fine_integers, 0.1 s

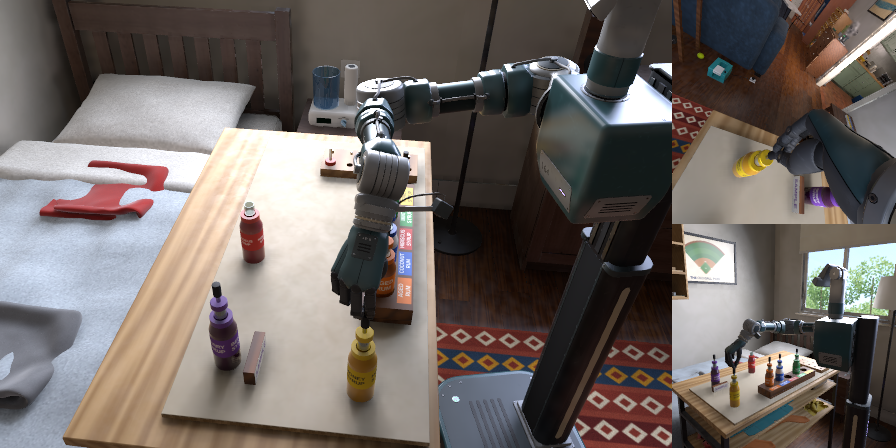R 490 213 233, 1 2 -100, 44 90 2, 0, tips 15 42 124, 23 50 125, 6 49 123, -10 40 62, -21 39 56. Base. Camera 630 845 934, -11 -77 -63, -99 13 2
48968,21343,23276,7063,30552,286,0,1468,4210,12376,2344,4972,12486,607,4910,12308,-1005,3988,6248,-2083,3937,5624,0,0,0

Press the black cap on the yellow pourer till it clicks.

48790,21087,20837,7093,30624,17,0,1651,5820,11781,2126,4263,12247,583,4311,12113,-1009,3994,5976,-2056,3989,5414,14,4,0
